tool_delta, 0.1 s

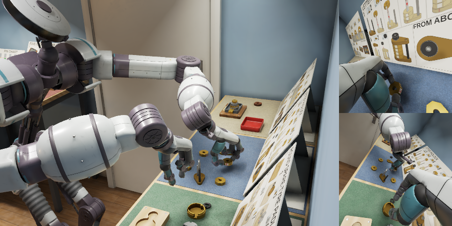R -5 572 836, 2 100 1, 67 -2 74, 11, tips 21 36 153, 23 80 155, 8 55 93. L 187 702 1103, 2 100 1, -89 2 -46, 17, tips 25 -32 133, 26 -83 135, 9 -54 86. Camera 726, -2 40 92, 100 5 0

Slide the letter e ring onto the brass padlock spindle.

R501500500500500500501t500500500i500500500m501500500 L499506463500501539485t501489497i502511496m500500496
